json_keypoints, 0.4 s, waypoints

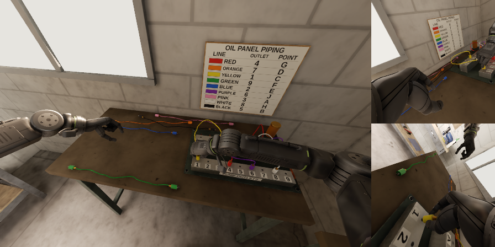R 476 -54 70, 27 -6 -96, 28 96 2, 4, tips 11 28 104, 13 52 105, 5 38 53, -9 36 47, -19 35 42. L 504 273 177, -1 -47 -88, -86 46 -23, 17, tips 13 -19 105, 13 -60 105, 5 -36 62, -8 -34 55, -18 -33 50. Base. Head 0 42. Camera 137 1 571, 74 0 -67, 0 -100 0
{"right": {"points": [443.0, -47.0, 184.9, 472.6, -65.3, 69.4, 479.3, -42.3, 69.9], "thumb": [11.2, 28.4, 104.2], "index": [13.1, 51.8, 105.1], "middle": [5.1, 38.1, 52.7], "ring": [-8.6, 35.8, 46.8], "little": [-18.8, 35.5, 42.5]}, "left": {"points": [505.5, 329.6, 282.5, 488.0, 281.6, 172.4, 519.4, 264.6, 180.9], "thumb": [12.7, -18.9, 104.5], "index": [12.6, -60.1, 105.2], "middle": [5.2, -36.4, 62.0], "ring": [-8.4, -33.9, 55.3], "little": [-18.2, -32.9, 50.0]}, "base": [0.0, 0.0, 0.000], "head": [0.001, 0.733]}

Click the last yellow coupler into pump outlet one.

{"right": {"points": [441.7, -50.4, 181.3, 471.8, -64.9, 65.6, 477.3, -45.7, 66.4], "thumb": [15.7, 53.8, 93.0], "index": [18.1, 26.6, 94.0], "middle": [5.1, 38.1, 53.7], "ring": [-8.7, 36.0, 47.6], "little": [-17.8, 34.5, 43.4]}, "left": {"points": [505.5, 329.6, 282.5, 488.0, 281.5, 172.5, 519.4, 264.6, 181.0], "thumb": [12.2, -18.8, 104.8], "index": [12.4, -59.9, 105.2], "middle": [5.1, -37.0, 61.3], "ring": [-8.5, -34.2, 54.6], "little": [-18.0, -33.0, 50.1]}, "base": [0.0, 0.1, 0.000]}
